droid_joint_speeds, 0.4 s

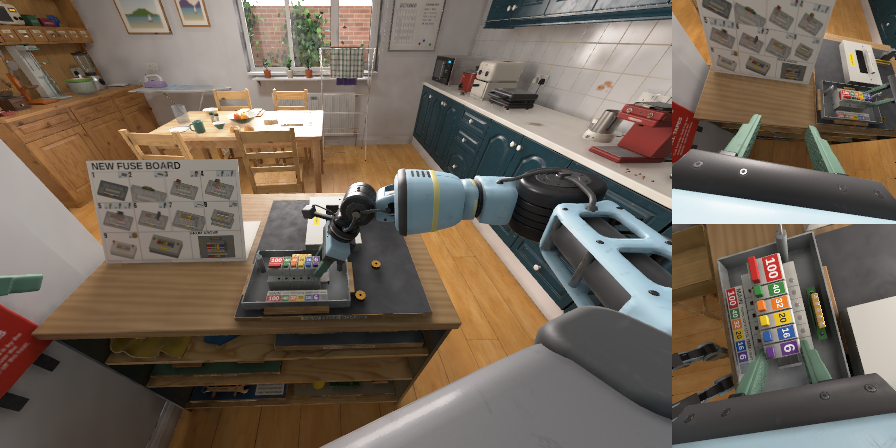R joints 107 40 -100 99 -87 54 -15, 525 -114 82, 14 41 -90, 95 -32 0, 44. L joints 116 81 -74 130 -93 69 27, 453 307 300, 61 -28 -74, -42 -91 0, 62. Torso joints 464. Base. Head -20 40. Camera 157 -28 531, 72 -26 -64, -33 -94 0

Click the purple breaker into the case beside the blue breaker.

[0.00, 0.00, 0.00, 0.00, 0.00, 0.00, 0.00, 0.44, 0.00, 0.00, 0.00, 0.00, 0.00, 0.00, 0.00, 0.44, 0.001, 0.000, 0.000, 0.000, 0.00, 0.00]
